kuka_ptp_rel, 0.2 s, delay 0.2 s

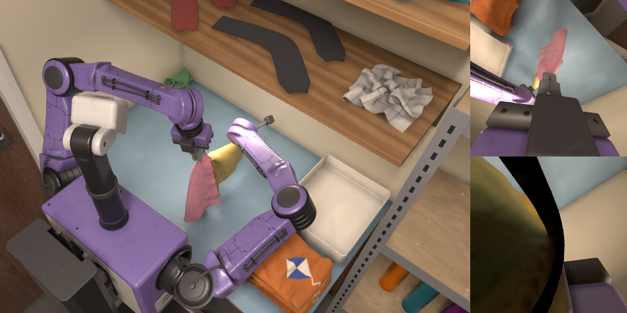R joints 114 21 67 92 -92 -57 -67, 639 3 160, 65 23 -72, 11 91 39, 4. L joints 153 17 79 100 -6 -107 -46, 328 -23 352, 17 -1 -98, -37 93 -8, 3. Torso joints 642. Base. Camera -197 -507 1189, 53 37 -76, 61 -79 4

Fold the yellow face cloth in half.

R: PTP_REL {A1 0.48, A2 1.58, A3 -0.21, A4 0.72, A5 3.29, A6 -1.08, A7 -0.46}
R: GRIP(2.5)
L: PTP_REL {A1 -1.16, A2 1.01, A3 0.96, A4 0.54, A5 -0.46, A6 -1.05, A7 -3.44}
L: GRIP(0.0)
